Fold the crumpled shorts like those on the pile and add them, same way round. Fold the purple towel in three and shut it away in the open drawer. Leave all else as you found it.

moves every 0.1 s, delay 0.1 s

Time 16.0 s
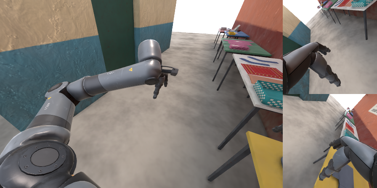C537 R606577286499600500549500587096t517487622i529606623m506607625r482607621e618560183 L522576357500600500452500412096t517513622i529394623m506393625r482393621e425564328 E529537

B512500500
B507500500
B503500500
B501500498
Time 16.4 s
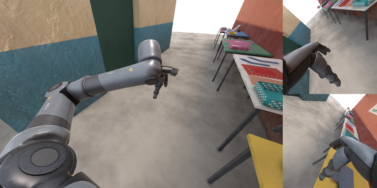C537 R606578285499600500549501587096t517487622i529606624m506607625r482607621e618560183 L522577357500600500452500412096t517513622i529394623m506393625r482393621e425564329 E529537

B501500493
B502500485
B502500477
R502500500 L502500500 B503500470
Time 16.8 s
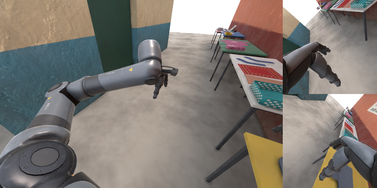C537 R606577286499600500549500587096t517487622i529606623m506607625r482607621e619560185 L522576357500600500452500412096t517513622i529394624m506393625r482393621e425564329 E529537

B504500464
L501499499 B505500458
R500500499 B505499453
B506499447
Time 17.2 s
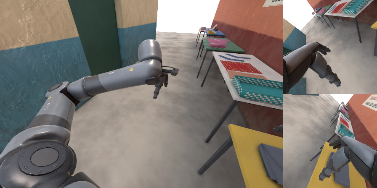C537 R606577285499600500549500587096t517487622i529606623m506607625r482607621e619560186 L522576357500600500452500412096t517513622i529394624m506393625r482393621e424564328 E529537

B506499442
L501500499 B507499437
R501500499 B507499433
B508499428
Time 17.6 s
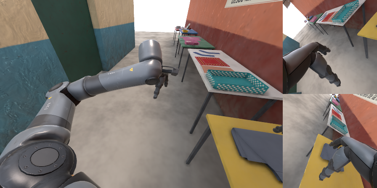C537 R606577285499600500549500587096t517487622i529606623m506607625r482607621e619560186 L522576357500600500452500412096t517513622i529394623m506393625r482393621e423564328 E529537

B508499425
B509499422
B509499419
B509499417
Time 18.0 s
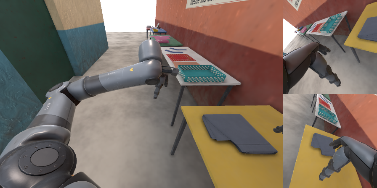C537 R606577285499600500549500587096t517487622i529606623m506607625r482607621e619560187 L522576357500600500452500412096t517513622i529394623m506393625r482393621e422564327 E529537

R500500499 B509499416
B509499416
B509499415
B509499415
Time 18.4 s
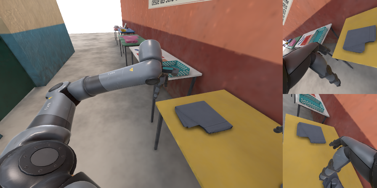C537 R606577285499600500549500587096t517487622i529606623m506607625r482607621e619560187 L522576357500600500452500412096t517513622i529394623m506393625r482393621e422564327 E529537

B509499416
B509499418
B509499420
B509499422
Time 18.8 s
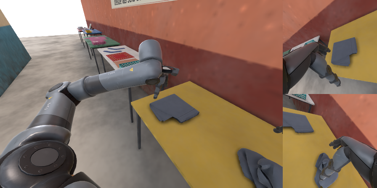C537 R606577285499600500549500587096t517487622i529606624m506607625r482607621e619560187 L522576357500600500452500412096t517513622i529394623m506393625r482393621e422564327 E529537

B508499425
B507499429
B507499433
B507499437
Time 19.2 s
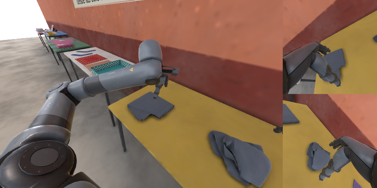C537 R606577285499600500549500587096t517487622i529606623m506607625r482607621e619560186 L522576357500600500452500412096t517513622i529394623m506393625r482393621e423564328 E529537

B506499442
R499500501 B505499448
B505499454
B505499459
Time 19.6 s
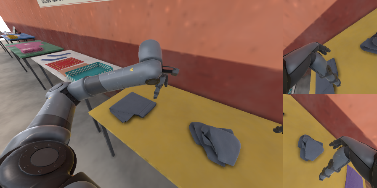C537 R606577285499600500549500587096t517487622i529606623m506607625r482607621e618560185 L522576357500600500452500412096t517513622i529394623m506393625r482393621e424564328 E529537

B504499465
L499500501 B503499472
B502499479
B501499485
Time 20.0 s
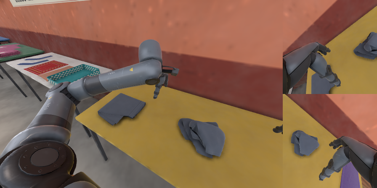C537 R606577285499600500549500587096t517487622i529606623m506607625r482607621e618560184 L522576357500600500452500412096t517513622i529394623m506393625r482393621e425564329 E529537

R499500501 L498500500 B500499492
R499500501
hold
hold
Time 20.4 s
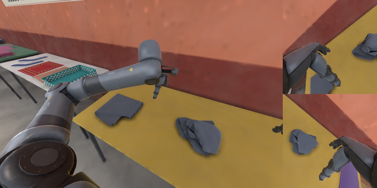C537 R606577286499600500549500587096t517487622i529606623m506607625r482607621e618560184 L522576357500600500452500412096t517513622i529394623m506393625r482393621e426564330 E529537

hold
hold
B500500500 E491505
E469518
E442534
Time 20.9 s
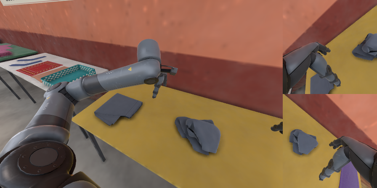C538 R605577288499600500548500588096t517487622i529606623m506607625r482607621e619560186 L520576358500600500453500412096t517513622i529394624m506393625r482393621e424564328 E528538

E425544
E431540
E455526
hold
